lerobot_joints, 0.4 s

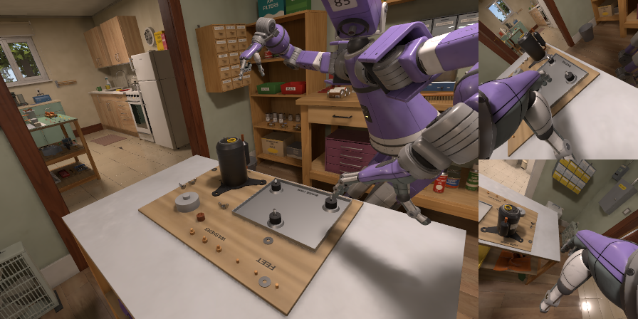R joints 125 68 -61 115 94 -88 24, 457 -237 353, 0 0 -100, 91 42 0, 72, tips 15 -12 123, 15 105 124, 6 44 75, -10 40 66. L joints 78 117 -81 101 146 -58 -96, 260 497 110, 0 0 -100, -57 82 0, 96, tips 15 36 106, 21 -130 107, 4 -131 108, -13 -131 104. Torso joints 415. Base. Camera 532 925 454, 3 -92 -40, -99 3 -13
{"right_j1.pos": 125.0, "right_j2.pos": 68.5, "right_j3.pos": -60.7, "right_j4.pos": 115.4, "right_j5.pos": 93.6, "right_j6.pos": -87.6, "right_j7.pos": 24.2, "right_grip.pos": 75, "right_thumb_x.pos": 15.1, "right_thumb_y.pos": -12.3, "right_thumb_z.pos": 123.0, "right_index_x.pos": 15.0, "right_index_y.pos": 105.5, "right_index_z.pos": 123.6, "right_middle_x.pos": 6.0, "right_middle_y.pos": 43.9, "right_middle_z.pos": 74.6, "right_ring_x.pos": -10.4, "right_ring_y.pos": 39.9, "right_ring_z.pos": 66.4, "left_j1.pos": 78.0, "left_j2.pos": 117.5, "left_j3.pos": -80.5, "left_j4.pos": 101.1, "left_j5.pos": 146.3, "left_j6.pos": -58.1, "left_j7.pos": -96.0, "left_grip.pos": 100, "left_thumb_x.pos": 14.9, "left_thumb_y.pos": 36.1, "left_thumb_z.pos": 105.8, "left_index_x.pos": 21.1, "left_index_y.pos": -130.1, "left_index_z.pos": 106.8, "left_middle_x.pos": 4.2, "left_middle_y.pos": -130.6, "left_middle_z.pos": 108.1, "left_ring_x.pos": -12.8, "left_ring_y.pos": -131.0, "left_ring_z.pos": 104.1, "t1.pos": 415.4, "forward.pos": 0.0, "left.pos": 0.0, "turn_left.pos": 0.0}

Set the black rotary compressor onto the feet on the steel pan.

{"right_j1.pos": 124.9, "right_j2.pos": 68.5, "right_j3.pos": -60.8, "right_j4.pos": 115.1, "right_j5.pos": 93.6, "right_j6.pos": -87.5, "right_j7.pos": 23.9, "right_grip.pos": 75, "right_thumb_x.pos": 14.9, "right_thumb_y.pos": -12.0, "right_thumb_z.pos": 123.1, "right_index_x.pos": 14.9, "right_index_y.pos": 105.7, "right_index_z.pos": 124.1, "right_middle_x.pos": 6.0, "right_middle_y.pos": 43.9, "right_middle_z.pos": 74.5, "right_ring_x.pos": -10.5, "right_ring_y.pos": 39.9, "right_ring_z.pos": 66.3, "left_j1.pos": 77.9, "left_j2.pos": 117.4, "left_j3.pos": -80.4, "left_j4.pos": 101.3, "left_j5.pos": 146.2, "left_j6.pos": -57.9, "left_j7.pos": -95.8, "left_grip.pos": 100, "left_thumb_x.pos": 14.8, "left_thumb_y.pos": 36.1, "left_thumb_z.pos": 105.7, "left_index_x.pos": 21.1, "left_index_y.pos": -130.1, "left_index_z.pos": 106.8, "left_middle_x.pos": 4.4, "left_middle_y.pos": -130.6, "left_middle_z.pos": 108.4, "left_ring_x.pos": -12.7, "left_ring_y.pos": -130.5, "left_ring_z.pos": 103.9, "t1.pos": 415.4, "forward.pos": -11.8, "left.pos": 13.6, "turn_left.pos": -1.2}
